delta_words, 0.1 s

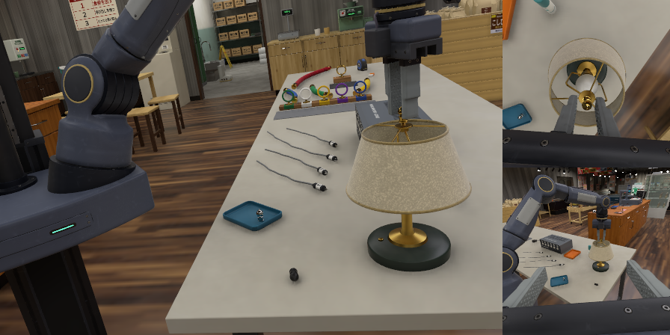R -377 -46 418, 88 17 44, 45 -5 -89, 110. L 194 150 594, 0 100 0, 25 0 -97, 24. Camera 1141, -5 33 94, 99 15 0

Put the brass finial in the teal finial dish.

R right 0 tipaway 0 L near 1 tipaway 0 close 24
